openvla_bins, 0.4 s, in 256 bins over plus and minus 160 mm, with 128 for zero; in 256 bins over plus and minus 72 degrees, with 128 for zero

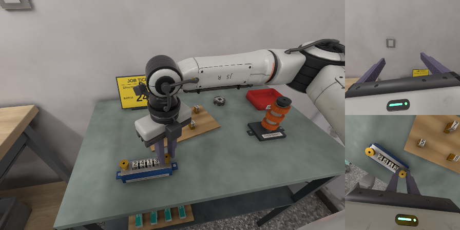R -18 123 446, 0 75 67, 80 -40 45, 25. L -386 -146 154, -2 -61 79, 97 -19 -12, 128. Base. Head -20 41. Camera 454, 0 -75 -66

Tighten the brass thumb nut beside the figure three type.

128 128 128 128 188 181 0 128 128 128 128 128 128 255 128 128 128 128 128
